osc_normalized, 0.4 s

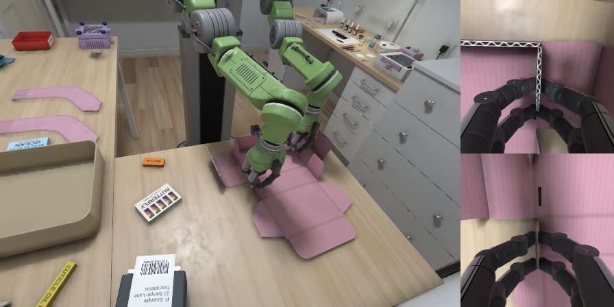R 637 -88 58, -9 0 -100, -4 100 0, 0, tips 18 -6 147, 18 6 147, -18 7 146, -18 -6 146. L 525 120 29, 0 0 -100, -4 100 0, 0, tips 18 6 145, 18 -6 146, -18 -5 145, -18 5 145. Base. Camera 972 -339 566, -63 30 -71, 35 93 8

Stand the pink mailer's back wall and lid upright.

[-0.100, -0.004, 0.029, 0.011, -0.384, 0.005, 1.00, 0.000, 0.000, 0.000, 0.000, 0.000, 0.000, 0.000, 0.000, 0.000, 0.000, -0.005, 0.006, -0.002, 0.000, 0.002, 0.000, 0.000, 0.000, 1.00, 0.000, 0.000, 0.000, 0.000, 0.000, 0.000, 0.000, 0.000, 0.000, 0.000, 0.000, 0.000, 0.000, 0.000, 0.000]
